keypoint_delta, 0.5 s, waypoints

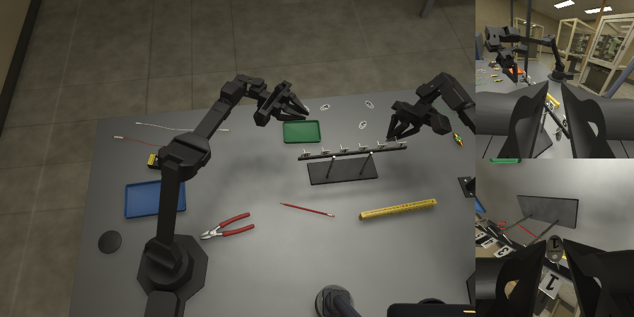R 404 945 577, -49 79 -36, 84 54 4, 21. L 125 816 579, 84 6 -54, -53 -14 -83, 16. Camera 1094, -6 87 48, 100 7 0

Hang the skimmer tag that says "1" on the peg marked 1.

R501500498506501494499496493
